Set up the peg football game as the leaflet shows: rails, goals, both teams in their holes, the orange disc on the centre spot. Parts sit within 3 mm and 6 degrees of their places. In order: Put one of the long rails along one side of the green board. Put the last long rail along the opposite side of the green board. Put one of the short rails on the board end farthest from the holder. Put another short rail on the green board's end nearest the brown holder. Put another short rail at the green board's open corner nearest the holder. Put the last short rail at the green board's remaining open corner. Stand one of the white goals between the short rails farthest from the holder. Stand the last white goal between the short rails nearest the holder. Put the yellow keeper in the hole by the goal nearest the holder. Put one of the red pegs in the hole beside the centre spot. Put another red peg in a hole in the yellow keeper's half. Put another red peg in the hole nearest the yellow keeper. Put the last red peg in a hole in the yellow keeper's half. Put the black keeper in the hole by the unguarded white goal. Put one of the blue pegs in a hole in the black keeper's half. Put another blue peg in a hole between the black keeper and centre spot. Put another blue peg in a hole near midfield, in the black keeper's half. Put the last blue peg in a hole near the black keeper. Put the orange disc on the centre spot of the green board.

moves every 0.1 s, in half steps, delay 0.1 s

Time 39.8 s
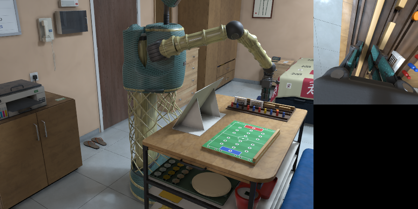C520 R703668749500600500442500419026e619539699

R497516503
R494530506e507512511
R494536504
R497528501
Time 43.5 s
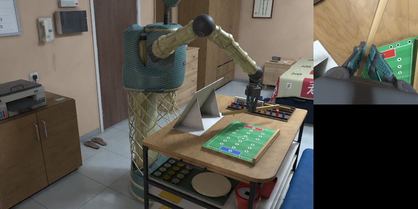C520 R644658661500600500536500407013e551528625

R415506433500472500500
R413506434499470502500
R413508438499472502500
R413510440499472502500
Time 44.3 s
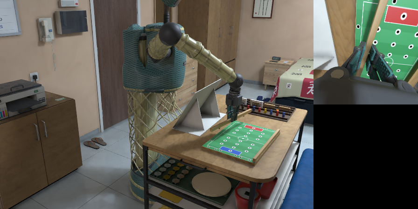C520 R606662633501600500571499430013e506538609

R441522469499484502500
R455528476499488502500
R471526486499492502500
R489522496
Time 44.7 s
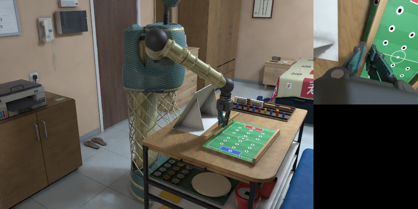C520 R594668627500600500579500439013e495543607

R498514499
hold
hold
R499498502
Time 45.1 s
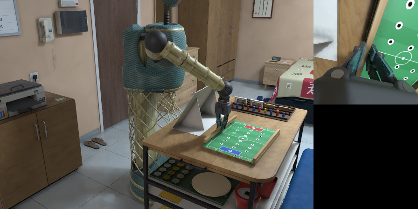C520 R593670626500600500579500439013e496544607

hold
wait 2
R501498503
hold
R501498503
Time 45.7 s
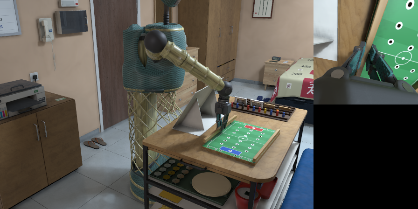C520 R593670626500600500579500439013e496544607

hold
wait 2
R498502499498500499500
R497506497
R497508497
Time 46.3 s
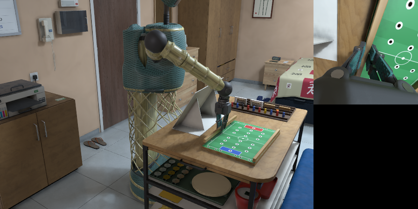C520 R593671626500600499579499439013e496544607

R498508499
R499508502
R499508502
R499510502
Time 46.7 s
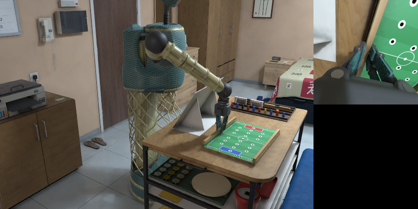C520 R593673626500600499579499439013e497545607

R499510502
R502510501
R502508501
hold
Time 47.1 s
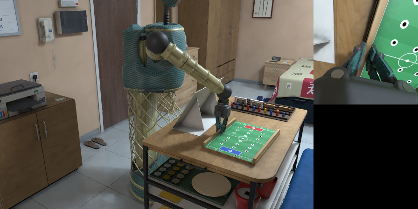C520 R593675626500600499579500439013e499545607

hold
hold
hold
R500500500501500498513
hold
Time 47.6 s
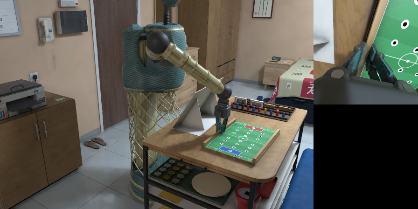C520 R593675626500600499579499439014e498545607

hold
R499500502500500500500
R502488505
R506468508500502500500
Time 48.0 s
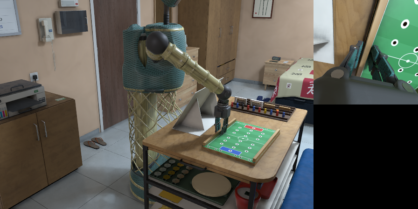C520 R593675626500600499579499439026e498545607

R517454523500508500500
R534456548500516500500
R552464569499524502500
R563470581499528502500
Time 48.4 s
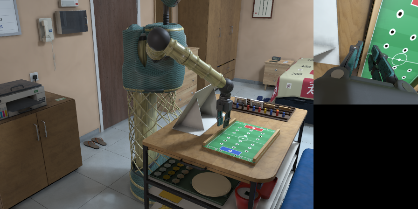C520 R599666635500600499572499431026e505539609

R567474589500530500500
R562480591500530500500
R561484593502532501500
R561486593502532501500
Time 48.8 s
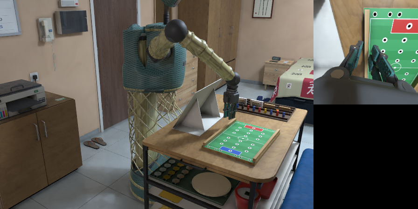C520 R613662654500600499554499416026e527530615

R561486593501532498500
R559488594501532498500
R558488596503532499500
R556490595502532501500
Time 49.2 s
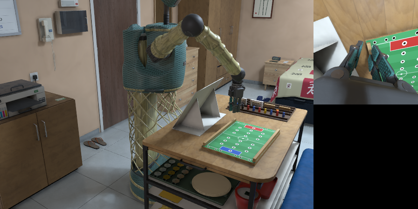C520 R626659675500600499533499406026e548525625

R555490597500532500500
R553490599501530498500
R550490600501530498500
R548490599501532498500
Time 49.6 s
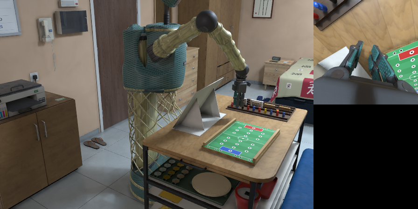C520 R638657696500600499510499400026e568521638

R548492601500532500500
R546492600500530500500
R545492602501530498500
R543494602501532498500
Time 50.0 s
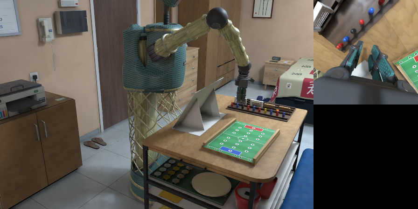C520 R648656719500600499486499401026e584518655

R541498601501532498500
R538500604503530499500
R538504606503530499500
R536508605500532500500
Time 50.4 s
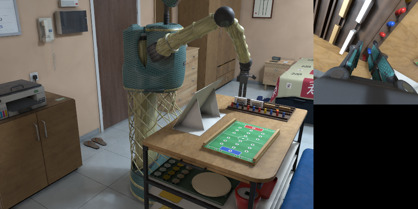C520 R656656741500600500463500407026e598518673

R532516598500530500500
R529522588501526498500
R522530571501520498500
R515538549501514498500
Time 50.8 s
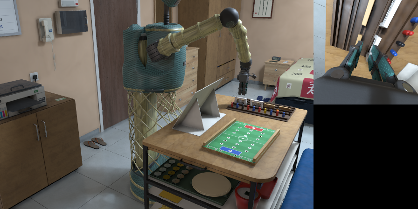C520 R662660760500600500446500416026e608521690

R509538530501508498500
R504530512
R501522504
hold
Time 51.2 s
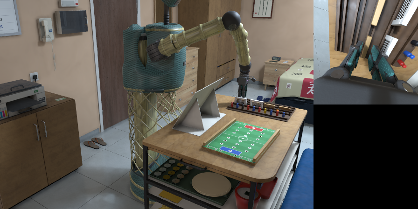C520 R664667764501600500443500418026e612525695

hold
hold
hold
R499500497
hold
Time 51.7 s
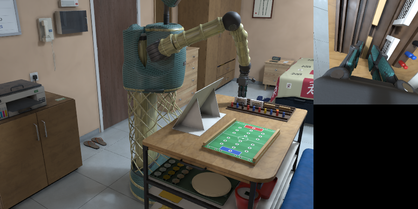C520 R664668765501600500443501418026e612525695

R499500497
hold
hold
hold
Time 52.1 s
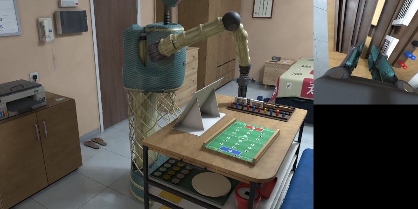C520 R663668764501600500443501418026e612525695

R500516500500502500500
R502532501
R502536501
R500528500
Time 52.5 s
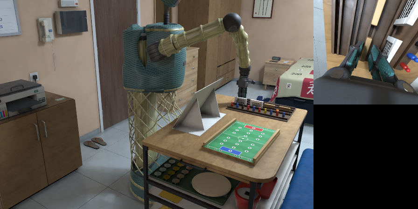C520 R664673764501600500442500418026e614529696

R499516502
R499506502
R500502500
hold
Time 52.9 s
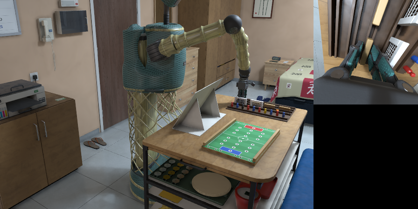C520 R664675764501600500442501418026e615530697

R500500500500500500474
hold
hold
hold
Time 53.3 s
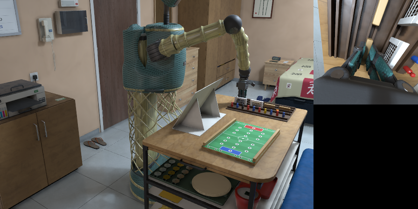C520 R664675764501600500442501418013e615530697

R500496500
R500482500e493484502
R499462497
R497440484
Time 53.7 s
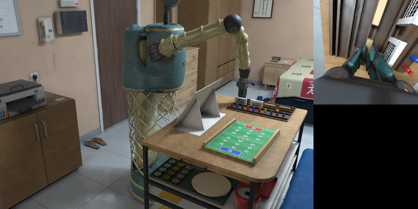C520 R664671764501600500442501418013e613527696

R493428466
R490430437
R484444412499502502500
R480462398
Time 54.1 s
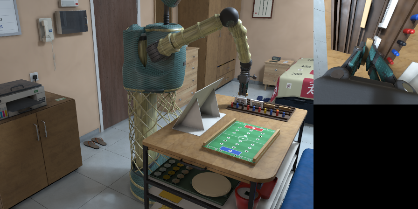C520 R662657751501600500442501419013e603518684

R478474393
R477484395
R475490394
R472492391
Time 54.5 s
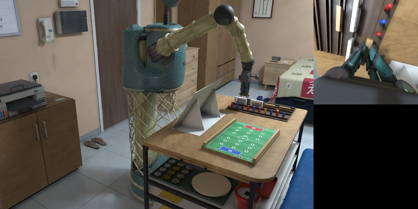C520 R657653728501600500441501419013e591515666

R469496394e441492433
R468500392e440496435
R466502395e438500434
R462504394e435504435
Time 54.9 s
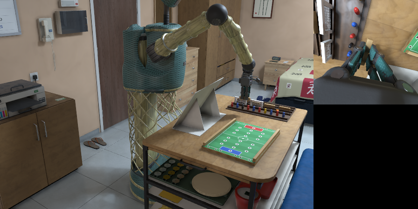C520 R650653704501600500441500419013e578514651

R461504393
R460504395
R459504399
R454504400499502502500
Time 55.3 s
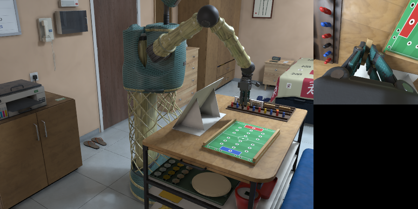C520 R641654681501600500441500419013e562516637

R452504399
R452504399
R452504401
R447504401
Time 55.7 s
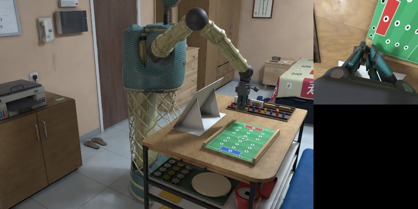C520 R630655659500600500441500420013e544519626

R446504405498500499500
R443504406
R441504406
R441504406
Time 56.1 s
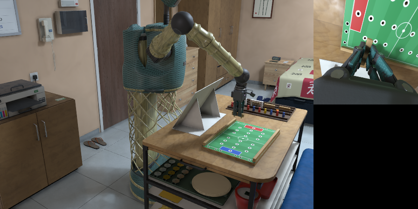C520 R618656638501600500441500419013e525524617

R439504407
R438504411
R436504410
R433506411497502501500
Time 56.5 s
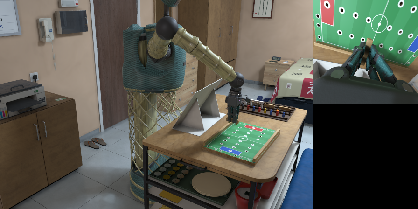C520 R604657618501600500441500420013e506530612

R433506413
R432508415
R430510415
R429512418
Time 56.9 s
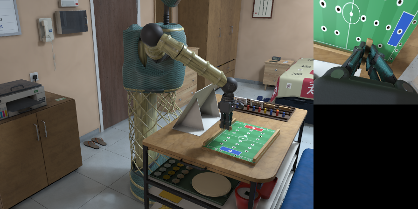C520 R589659599500600499440500420013e487538609

R428514420
R436516429
R444520441e455526501
R456524455
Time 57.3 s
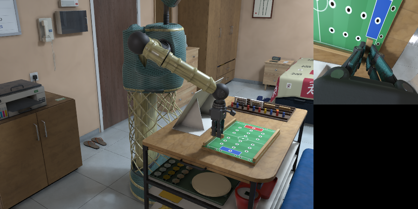C520 R575663583500600500440500420013e473547609

R471524469
R484522484
R495516496
R501508504
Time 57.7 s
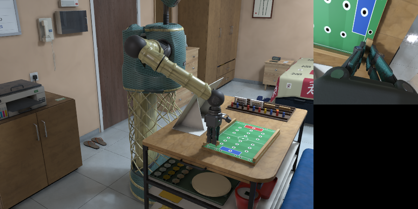C520 R570669578500600499440499420013e471549609

hold
hold
R502496505
hold
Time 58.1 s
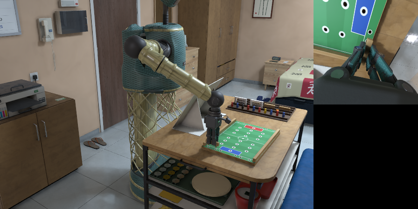C520 R570669578500600499440499420013e472549609

R502502507
R502508507500502500500
R501512504
R501512503
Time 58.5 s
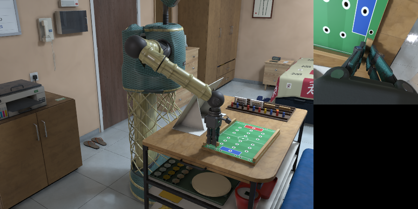C520 R571670579499600499439499421013e472549609

R499512502
R500512500
R498514499501500498500
R499514497
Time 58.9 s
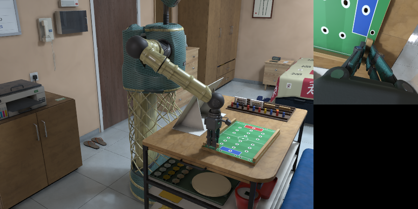C520 R571672580500600499439499421013e473550608

R496514499
R498518499
hold
R499504497
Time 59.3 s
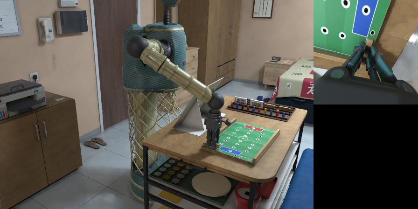C520 R571672580500600499439499421013e473551608

hold
hold
hold
hold
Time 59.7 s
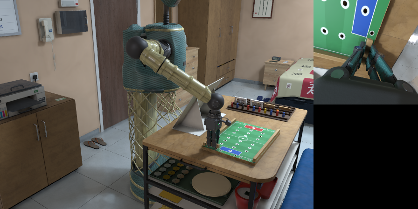C520 R571672579500600499439500421013e472551608

hold
hold
R497502501
hold
R497502501
